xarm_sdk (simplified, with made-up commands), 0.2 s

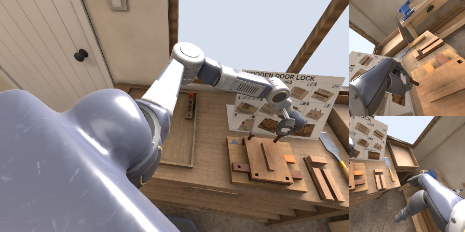R 530 -240 330, 0 0 -100, 100 0 0, 96, tips 15 -12 123, 21 106 124, 4 106 125, -13 107 122, -28 104 102. L 642 82 128, 4 -4 -100, -75 66 -6, 5, tips 15 -33 124, 16 -61 125, 7 -45 62, -10 -43 56, -22 -42 51. Base. Head 54 49. Camera 80 62 644, 38 53 -76, 81 -59 0
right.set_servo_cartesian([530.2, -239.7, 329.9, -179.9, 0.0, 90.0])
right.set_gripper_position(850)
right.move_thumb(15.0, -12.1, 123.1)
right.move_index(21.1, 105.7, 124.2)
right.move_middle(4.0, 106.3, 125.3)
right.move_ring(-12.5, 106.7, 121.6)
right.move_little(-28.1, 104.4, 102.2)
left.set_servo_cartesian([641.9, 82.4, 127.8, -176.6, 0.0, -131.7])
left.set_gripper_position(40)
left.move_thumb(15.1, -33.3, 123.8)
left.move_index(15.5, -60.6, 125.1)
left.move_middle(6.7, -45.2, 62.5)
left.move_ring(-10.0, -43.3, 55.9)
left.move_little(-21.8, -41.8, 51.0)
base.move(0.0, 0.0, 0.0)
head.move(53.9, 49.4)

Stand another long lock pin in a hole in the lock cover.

right.set_servo_cartesian([530.2, -239.6, 329.9, -179.9, 0.0, 90.0])
right.move_thumb(14.9, -12.0, 123.1)
left.set_servo_cartesian([642.4, 82.7, 120.1, -176.4, 0.2, -131.4])
left.set_gripper_position(0)
left.move_thumb(15.8, -42.1, 121.3)
left.move_index(16.5, -51.3, 122.1)
left.move_middle(6.6, -44.7, 63.2)
left.move_ring(-10.3, -42.7, 56.0)
left.move_little(-21.5, -41.9, 51.1)
base.move(-0.1, 0.1, 0.0)
head.move(53.7, 49.5)
